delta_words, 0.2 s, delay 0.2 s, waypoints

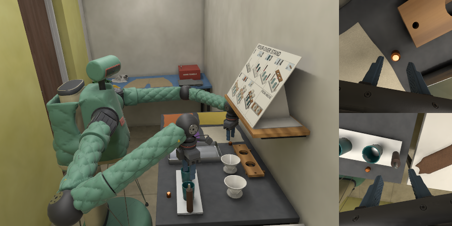R 45 593 820, 0 100 0, 40 0 -92, 50. L 348 750 1389, -1 100 0, -66 0 -75, 46. Base. Camera 1626, -2 38 93, 100 6 0

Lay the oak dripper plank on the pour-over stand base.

R right 0 tipaway 0 L down 17 near 1 close 3 B500500500
